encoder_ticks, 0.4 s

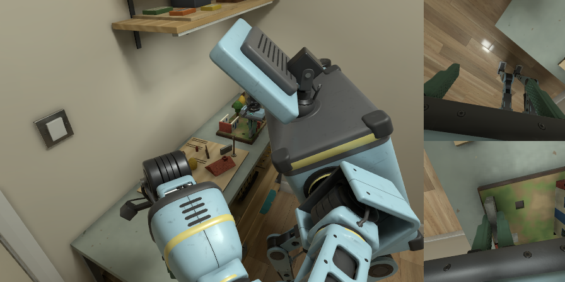R joints 107 122 -93 138 -96 77 131, 214 -492 56, 0 0 -100, 91 -42 0, 10. L joints 145 64 -94 120 110 -101 58, 408 301 244, -1 0 -100, 0 -100 0, 110. Torso joints 379. Base. Camera 290 624 741, 10 -82 -56, -100 -9 -4
3268,3438,987,3623,959,2919,3543,10,3696,2777,982,3415,3299,894,2705,110,379,0,0,2048

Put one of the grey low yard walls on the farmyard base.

3264,3440,979,3615,954,2910,3534,0,3696,2777,982,3415,3299,894,2705,110,379,0,0,2048
